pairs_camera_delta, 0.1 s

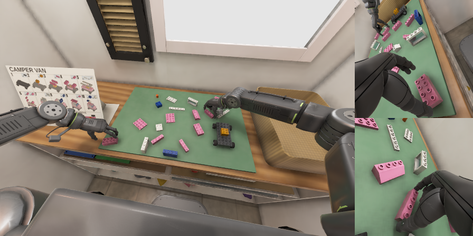R 184 -31 675, 1 63 78, -56 -64 52, 46, tips 12 0 105, 12 79 106, 5 36 62, -9 34 56, -18 33 50. L -327 87 539, 0 62 78, -98 14 -11, 74, tips 13 4 104, 20 -83 105, 5 -83 105, -8 -34 56, -18 -33 50. Base. Head 8 51. Camera 540, 0 -62 -78

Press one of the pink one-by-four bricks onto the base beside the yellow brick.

R: position x=+0 y=+2 z=+2 rotation rx=+0.1 ry=+0.1 rz=+0.1 grip=-4 thumb thumb_x=+0 thumb_y=+3 thumb_z=+0 index index_x=+0 index_y=-3 index_z=-1 middle middle_x=+0 middle_y=+0 middle_z=+0 ring ring_x=+0 ring_y=+0 ring_z=+0 little little_x=+1 little_y=+0 little_z=-1 | L: position x=+0 y=+0 z=+0 thumb thumb_x=+0 thumb_y=+0 thumb_z=+0 index index_x=+0 index_y=+0 index_z=+0 middle middle_x=+0 middle_y=+0 middle_z=+0 ring ring_x=+0 ring_y=+0 ring_z=-1 little little_x=+0 little_y=+0 little_z=+0 | base forward=+0 left=+0 turn_left=+0.0 | head pan=-0.1 tilt=+0.0
